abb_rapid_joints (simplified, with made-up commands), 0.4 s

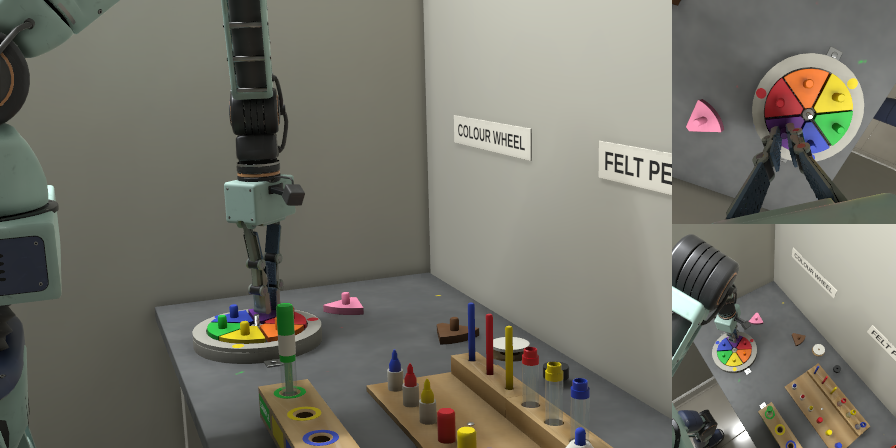R joints -12 49 30 113 -48 30 -54, 385 262 852, 0 0 -100, -77 -63 0, 11. Torso joints 435. Base. Camera 119 -1057 1239, 27 94 -20, 96 -29 -5
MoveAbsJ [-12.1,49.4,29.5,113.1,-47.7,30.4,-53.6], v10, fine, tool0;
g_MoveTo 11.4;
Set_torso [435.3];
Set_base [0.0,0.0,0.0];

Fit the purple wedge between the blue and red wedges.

MoveAbsJ [-12.0,49.4,29.5,113.1,-47.7,30.3,-53.6], v10, fine, tool0;
g_MoveTo 29.6;
Set_base [-0.1,-0.1,0.0];
